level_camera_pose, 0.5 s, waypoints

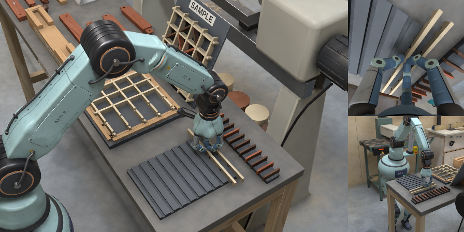R 94 1060 911, 0 100 0, 84 1 54, 2, tips 0 -12 146, 6 6 144, -5 6 143. Base. Camera 1092, 0 71 70, 100 1 0
R524765478500600500584501554002t500500500i500500500m500500500 B500500500

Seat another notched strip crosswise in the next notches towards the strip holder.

R522753479500600500584500554023t500526482i475483477m525483478
